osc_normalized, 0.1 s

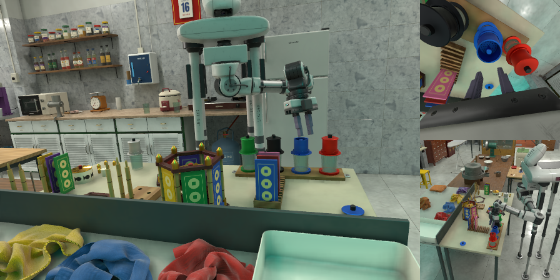R 578 254 176, 25 10 -96, -36 93 0, 33. Base. Camera 1581 -62 416, -97 -3 -24, -1 100 -8

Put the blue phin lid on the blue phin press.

[0.131, 0.023, -0.046, -0.011, 0.034, 0.000, 0.40, 0.000, 0.000, 0.000]
